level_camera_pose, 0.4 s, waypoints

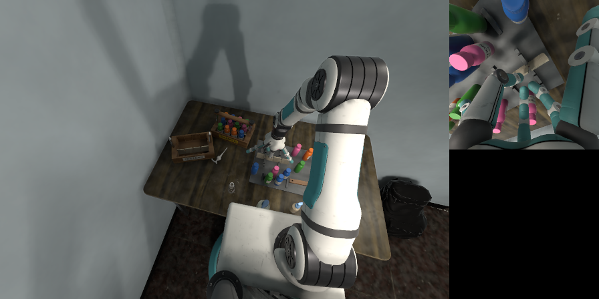R 240 830 487, -1 100 0, 26 0 97, 15, tips 0 -15 146, 113 -37 129, 10 13 147, -9 13 146, -111 -36 131. Base. Camera 923, 0 86 52, 100 0 0
R560708372499600500526500597015t500500500i500500500m500500500r500500500l500500500 B500500500

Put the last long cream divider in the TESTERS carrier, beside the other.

R560716372500600500526500596016r500501500l498499498
